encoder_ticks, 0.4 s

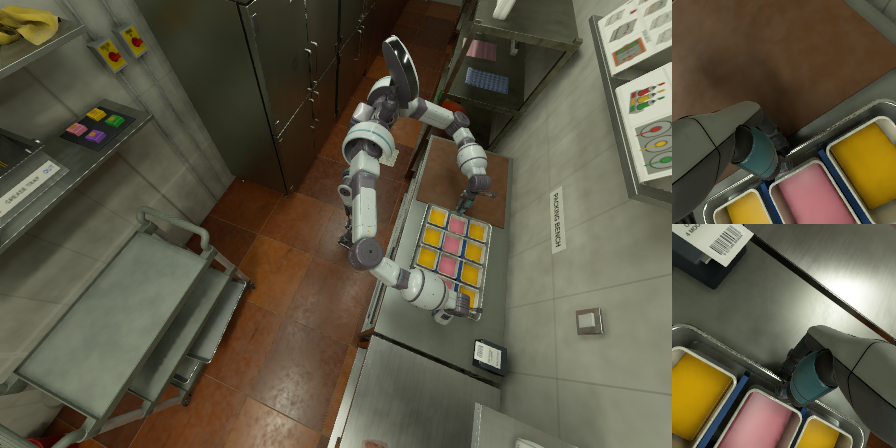R joints 75 74 -80 77 87 -76 94, 616 -631 44, 0 61 -80, -2 -80 -61, 0, tips 22 47 153, 30 67 155, 6 68 155. L joints 76 27 -81 99 69 -91 158, 628 -40 46, -1 -59 -81, -2 -81 59, 0, tips 22 -50 153, 30 -70 156, 6 -70 156. Torso joints 558. Base. Camera 157 -1013 1288, -15 44 -89, 93 37 3
2897,2888,1141,2927,3034,1186,3121,0,22,47,153,30,67,155,6,68,155,2913,2360,1125,3170,2831,1008,3846,0,22,-50,153,30,-70,156,6,-70,156,558,0,0,2048

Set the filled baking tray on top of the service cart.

2912,2910,1157,2969,3034,1155,3141,0,27,89,131,28,40,140,7,52,147,2924,2372,1146,3199,2852,986,3857,0,27,-90,131,29,-39,140,7,-53,147,559,0,0,2048
